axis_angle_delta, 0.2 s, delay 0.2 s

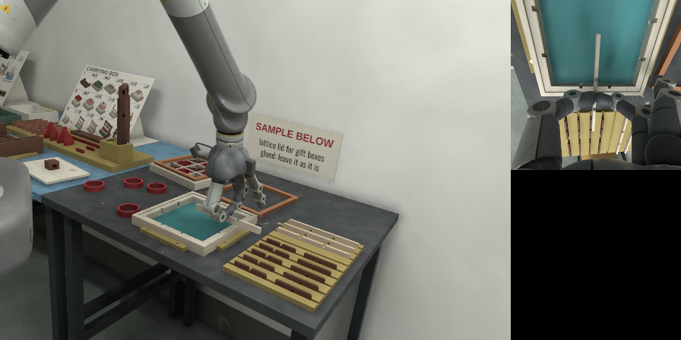R 558 127 55, 9 4 -99, 86 49 10, 0, tips 0 -12 158, 30 104 173, 0 9 160, -30 104 173. Camera 175 -613 447, 49 81 -31, 87 -48 11

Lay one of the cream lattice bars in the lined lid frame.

position: -5.4 4.6 -0.3; rotation: 0.81 0.42 -0.40 0.3; thumb: 0.0 0.4 -0.2; index: 0.0 0.0 0.0; middle: 0.0 -0.5 -0.2; ring: 0.0 0.0 0.0
